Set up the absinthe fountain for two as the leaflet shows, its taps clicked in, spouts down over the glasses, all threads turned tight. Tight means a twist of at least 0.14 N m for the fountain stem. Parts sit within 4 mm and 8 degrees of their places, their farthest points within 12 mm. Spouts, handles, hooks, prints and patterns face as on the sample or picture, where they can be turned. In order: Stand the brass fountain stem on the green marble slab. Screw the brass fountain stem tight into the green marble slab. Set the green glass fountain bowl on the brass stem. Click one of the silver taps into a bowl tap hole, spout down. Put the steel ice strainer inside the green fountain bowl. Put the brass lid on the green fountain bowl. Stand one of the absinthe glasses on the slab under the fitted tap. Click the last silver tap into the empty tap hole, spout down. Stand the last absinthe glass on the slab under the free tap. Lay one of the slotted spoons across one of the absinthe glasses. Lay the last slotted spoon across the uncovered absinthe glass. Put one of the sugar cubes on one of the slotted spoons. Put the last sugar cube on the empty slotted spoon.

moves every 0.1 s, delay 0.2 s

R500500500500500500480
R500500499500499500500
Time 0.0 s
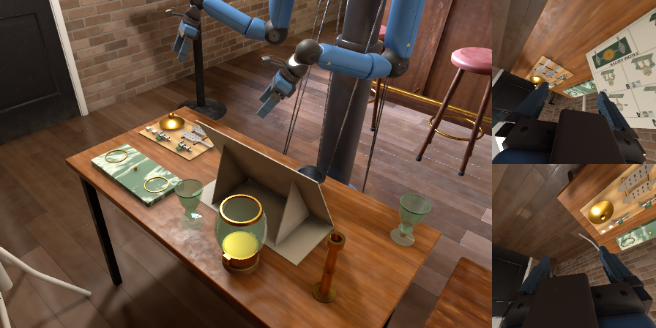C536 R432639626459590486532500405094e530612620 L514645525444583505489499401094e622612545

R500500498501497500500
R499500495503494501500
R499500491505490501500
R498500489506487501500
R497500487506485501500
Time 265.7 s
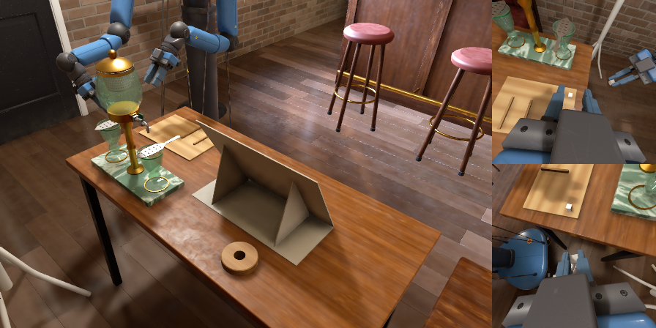C536 R365683588561578484474500403016e360632672 L410652584454567441421500562036e481641679

R499508500e500508500 L499508500e500508500
R500514500e500517500 L500515500e500517500
R501520500e500522500 L501520500e500521500
R501525500e500521500 L501524500e501521501
R500526500e500520500 L500526500e501520502
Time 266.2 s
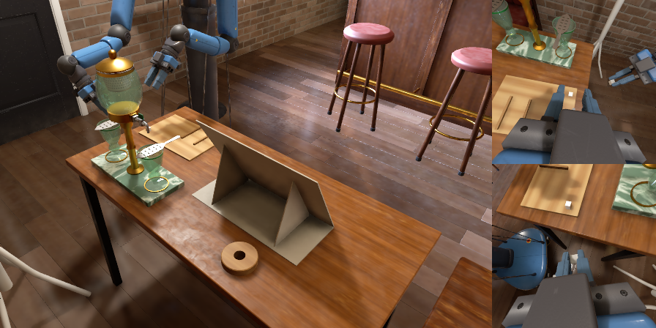C536 R365687588560578484474500403016e360636671 L410656585454567441421500562036e481644679

R500520500e500520500 L500521500e500520500
R499519500e500520500 L500520501e500520500
R500520500e500520500 L500520501e500520500
R500520500e500520500 L500520500e500520500
R500519500e500520500 L500519500e500520500
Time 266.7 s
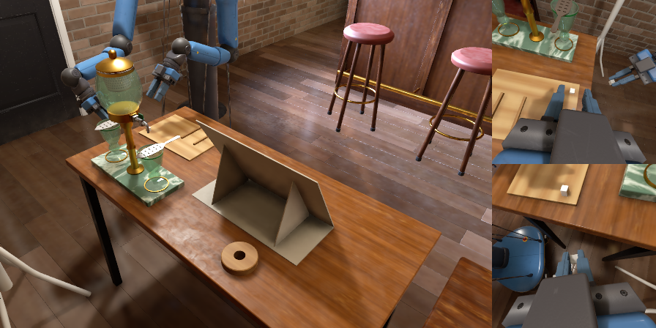C536 R365699588561578484474500403016e360647671 L410669584454567441421500562036e482656680

R500518500e500520500 L500518500e500520499
R500518500e500520500 L500518500e500520499
R500520500e500520500 L500520500e500520500
R500520500e500520500 L500520500e500520500
R500517500e500520501 L500517500e499520499
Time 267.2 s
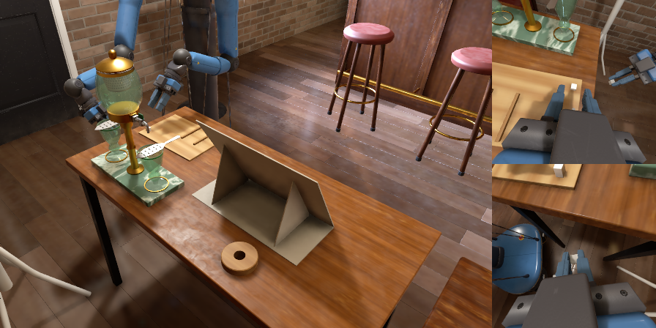C536 R365710588561578484474500403016e360658671 L410680584454567441421500562036e482667680

R500510500e500518501 L500510500e498518498
R500504501
hold
hold
hold
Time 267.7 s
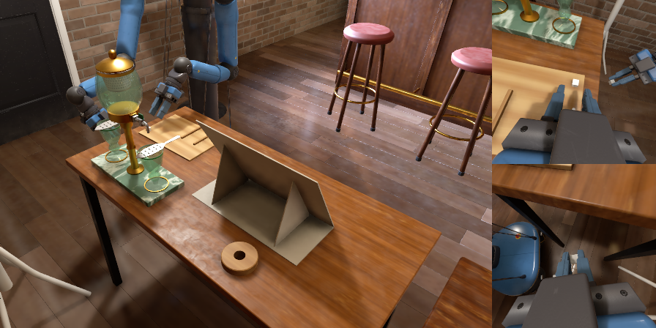C536 R365718588560578484474500403016e360667672 L410687584454567441421500562036e481676679

hold
R501496496500501500500
R501490492500502500500
R499481486500504500500
R496472481500506500500
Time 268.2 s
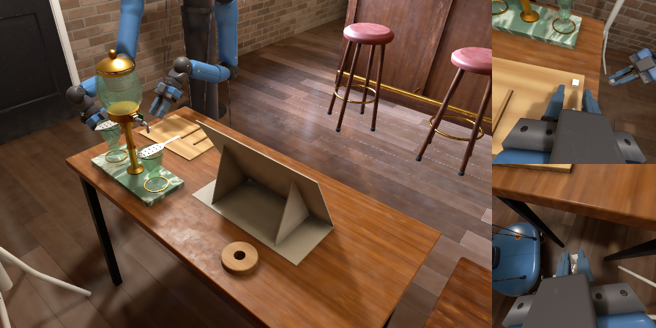C536 R366717587560578483473500404016e360667671 L410687584454567441421500562036e481676679

R494462477500507500500
R493457475500508500500
R495454474500508500500
R498453474500508500500
R501453474500508500500
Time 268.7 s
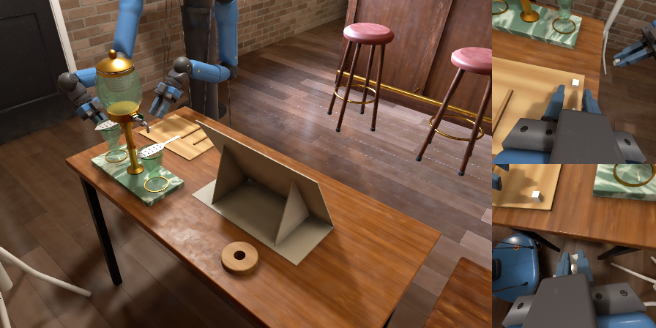C536 R363698575557578476461500408016e358663665 L410687584454567441421500562036e481676679

R505455472500508500500
R509457470500508499500
R512459468500508499500
R515462466500508500500
R517466464500508500500
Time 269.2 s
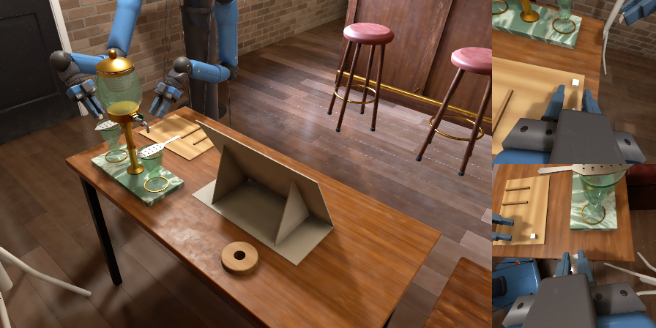C536 R365673560554578467448500415016e357655652 L410687584454567441421500562036e481676679

R519471461499507500500
R520477460499507500500
R520486462500506500500
R517495467500505500500
R512502478499504500500
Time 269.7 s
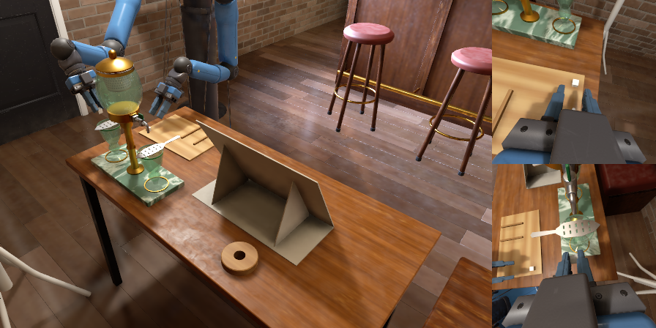C536 R376657539549578460436500423016e361640637 L410687584454567441421500562036e481676679

R507505488
R503504496 L500500501
R500501499
hold
hold
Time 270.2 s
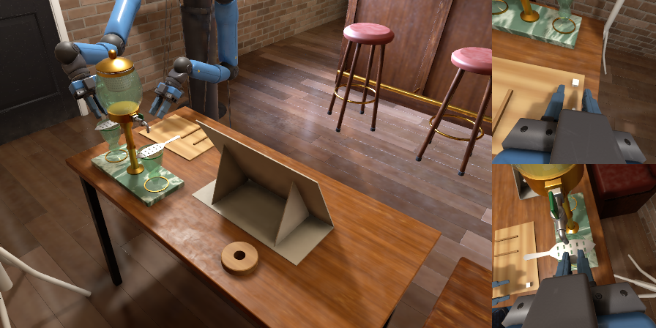C536 R381658530547578458433500426016e364633631 L410687584454567441421500562036e481676679

hold
R504501498500501500500
R509502495
R513503493
R514504492
R509505494
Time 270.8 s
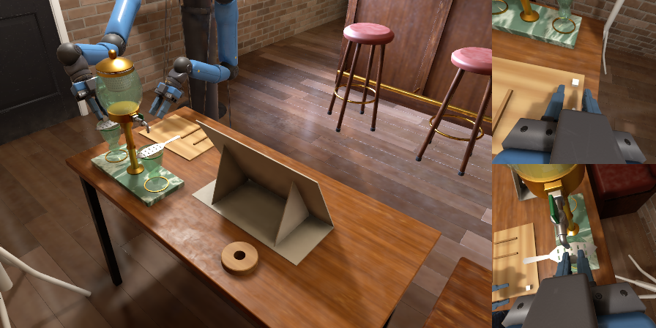C536 R383659528547578457432500426016e365632631 L410687585454567441421500562036e481676679

R503506498
hold
hold
hold
hold
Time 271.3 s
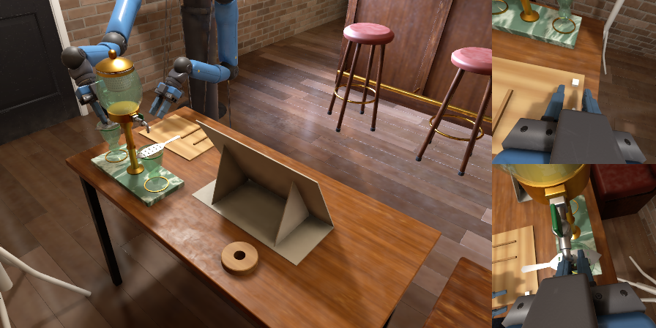C536 R386661526547577457432500426016e367630630 L410687585454567441421500562036e481676679

R501501500500500500525
hold
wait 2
R500500500
hold
hold
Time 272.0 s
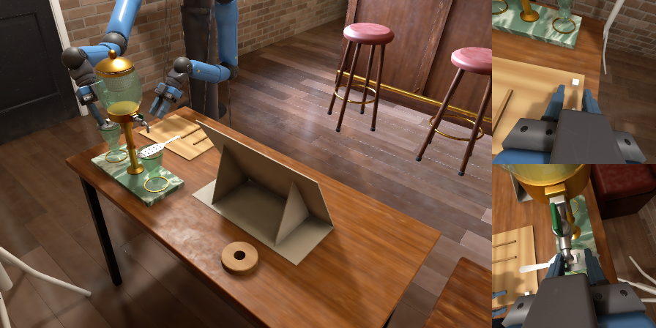C536 R386661526547577457432500426041e367631630 L410687584454567441421500562036e481676679

hold
hold
R500499500500500500473
hold
hold
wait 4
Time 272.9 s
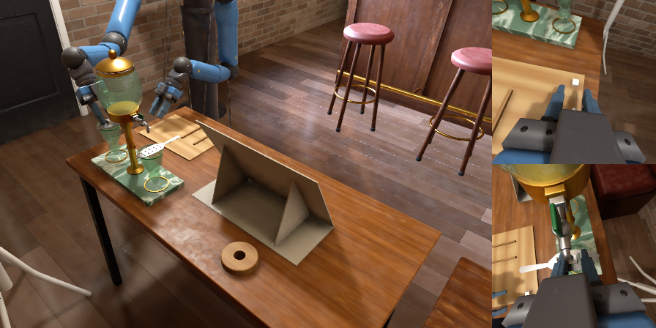C536 R386661526547577457432500426021e367630630 L410687584454567441421500562036e481676679

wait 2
R500499500
R500498500
R498498501
R497499501
R498501501
R499502500
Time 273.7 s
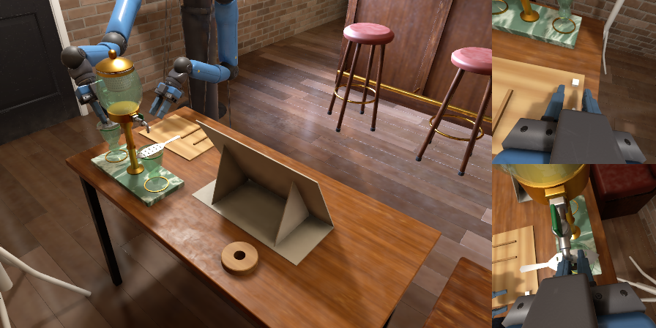C536 R386660526547577457432500426016e367630630 L410687584454567441421500562036e481676679

R500501500
hold
hold
R500500500500500500525
hold
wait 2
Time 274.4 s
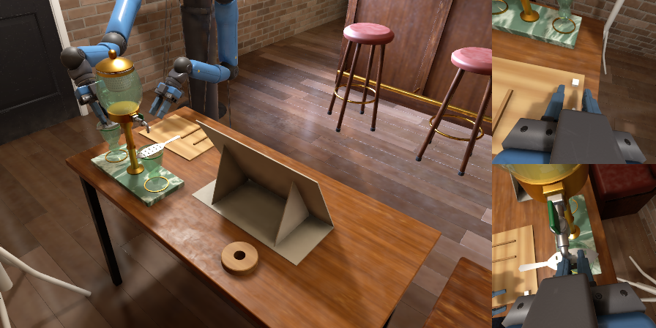C536 R385661526547577457432500426016e367631630 L410687585454567441421500562036e481676679

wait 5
R500499500500500500473
hold
hold
hold
hold
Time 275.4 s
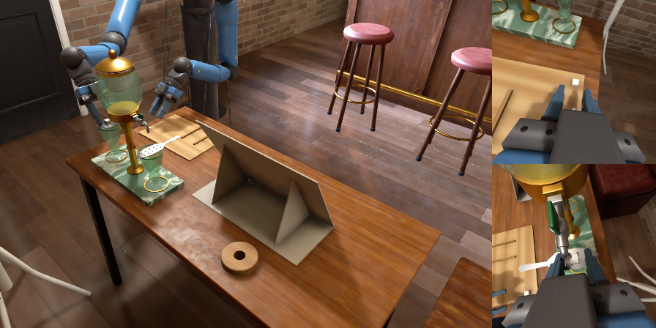C536 R385661526547577457432500426040e367630630 L410687584454567441421500562036e481676679

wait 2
R500499501
R500498501
R501498501
R502499502
R502501502
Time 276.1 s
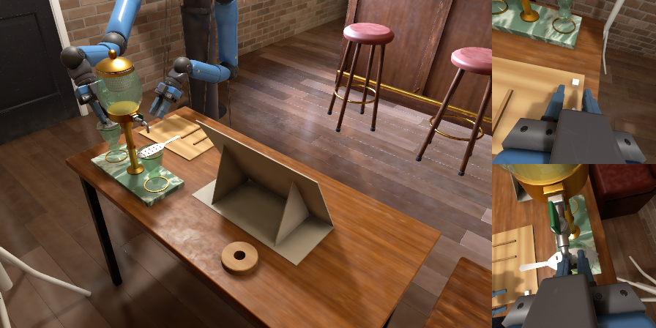C536 R385660527547577457432500426016e367631630 L410687584454567441421500562036e481676679

R501502501
hold
hold
hold
R500500500500500500525
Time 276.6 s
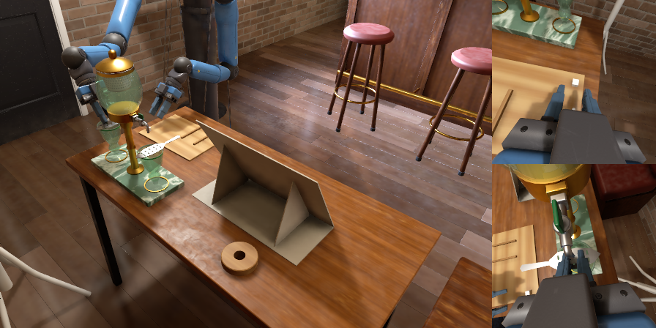C536 R386661527547577457432500426016e367631630 L410687585454567441421500562036e481676679

hold
hold
hold
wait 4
R498496502 L498500502500500500504
R495491505 L497500503
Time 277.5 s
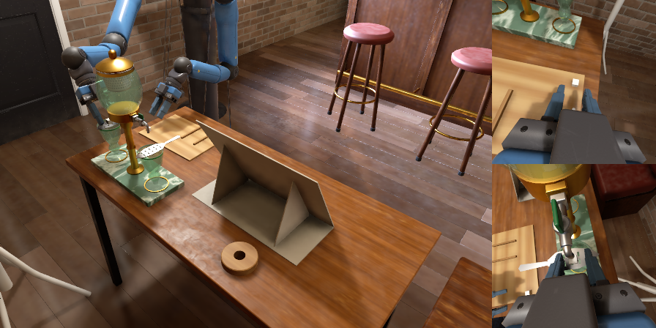C536 R386661527547577457432500426041e367631630 L410687584454567441421500562036e481676679

R490484510 L498500502500501500500
R487478513
R487479516 L500500501
R490484520
R496493525
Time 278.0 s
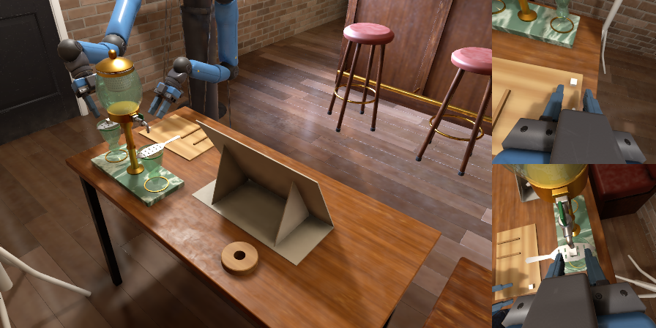C536 R382654531546577457432500426041e365633632 L410688585454567442422500562040e481676679

R500500527
R502503522
R502502514
R501501507
hold
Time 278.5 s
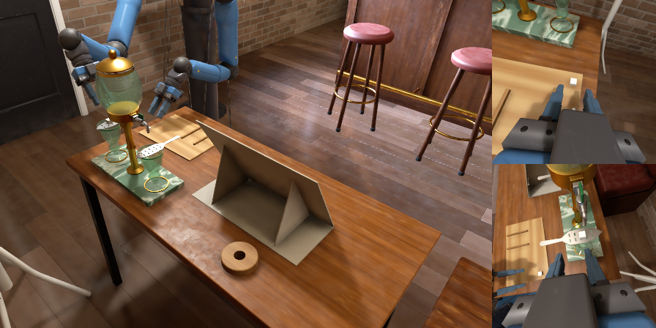C536 R380651543546577457432500427041e364643639 L410688585454567442422500562040e482676680

hold
hold
hold
L498503497
L496507494500499500500
L492512489
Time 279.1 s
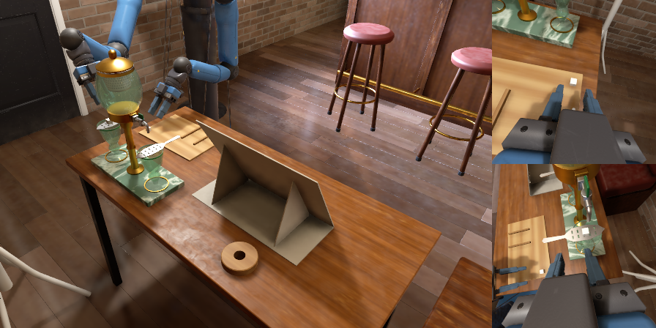C536 R380651545547577457432500426041e364644640 L410688585454567442422500562040e482676680

L489517486500499500500
L490516487
L491512489
L494509493
L496506495
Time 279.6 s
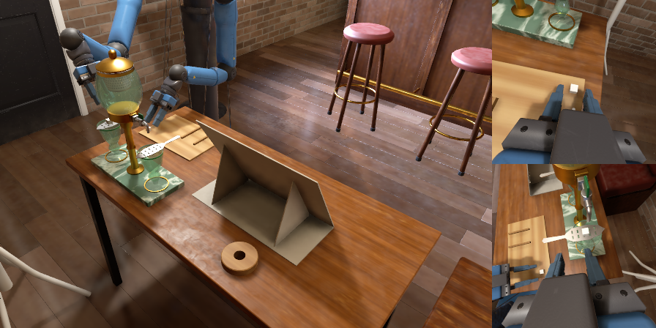C536 R380651545547577457432500426041e364644639 L405695579455567441421500561040e478676675

hold
L499500500
L500500500500500500473
L500500500
hold
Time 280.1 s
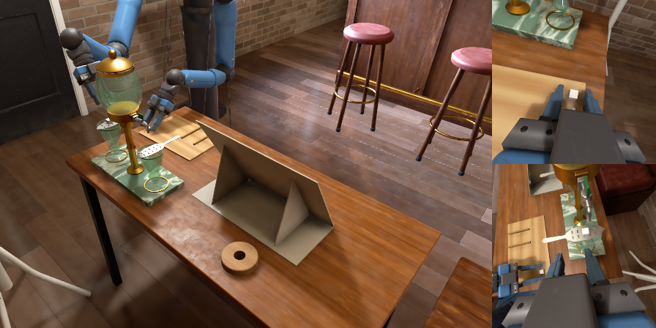C536 R380651545547577457432500426041e364644639 L403698577455567441421500561040e477676673

hold
hold
hold
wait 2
L500495500
L500488500
